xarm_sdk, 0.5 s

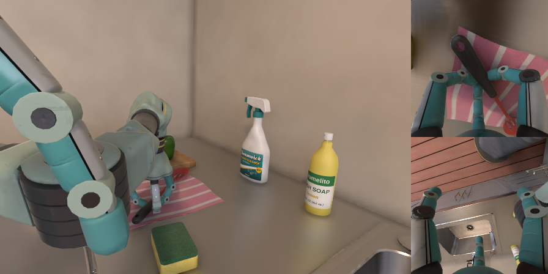R 452 17 248, 0 0 -100, 0 100 0, 142, tips 0 -82 147, 71 41 147, -71 41 147. L 363 447 4, 1 0 -100, -100 0 -1, 14, tips 0 23 132, 8 -8 129, -8 -8 129. Camera 582 -19 308, -19 95 -23, 98 20 3
right.set_servo_cartesian([452.1, 17.3, 247.7, -180.0, -0.2, 180.0])
right.set_gripper_position(850)
right.move_thumb(0.0, -81.8, 146.7)
right.move_index(70.7, 40.8, 146.7)
right.move_middle(-70.7, 40.8, 146.7)
left.set_servo_cartesian([363.3, 446.9, 4.1, -179.7, 0.1, -89.8])
left.set_gripper_position(86)
left.move_thumb(0.0, 23.0, 131.8)
left.move_index(7.8, -8.4, 128.8)
left.move_middle(-7.8, -8.0, 128.8)

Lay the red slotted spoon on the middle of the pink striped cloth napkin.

right.set_servo_cartesian([452.3, 17.3, 247.6, -180.0, -0.2, 180.0])
left.set_servo_cartesian([364.6, 447.3, 2.9, -179.7, 0.2, -89.8])
left.set_gripper_position(0)
left.move_thumb(0.0, -0.7, 111.6)
left.move_index(8.7, 8.6, 123.7)
left.move_middle(-5.2, 9.0, 120.8)
